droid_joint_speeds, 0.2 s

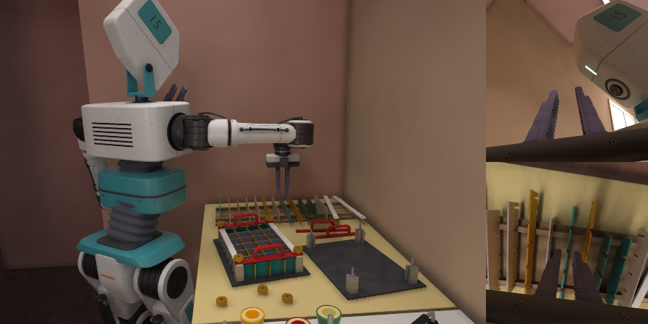R joints 85 54 -91 90 -93 84 5, 499 -314 897, 0 0 -100, 53 -85 0, 20. L joints 14 11 -31 139 -49 32 -52, 233 -26 1329, -14 -65 74, -92 36 14, 30. Torso joints 381. Base. Camera -838 -883 1347, 85 48 -21, 48 -87 -3

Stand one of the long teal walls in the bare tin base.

[-0.10, -0.02, -0.04, 0.01, -0.11, -0.12, -0.01, 0.84, 0.00, 0.00, 0.00, 0.00, 0.00, 0.00, 0.00, 0.76, 0.000, 0.000, 0.000, 0.00]
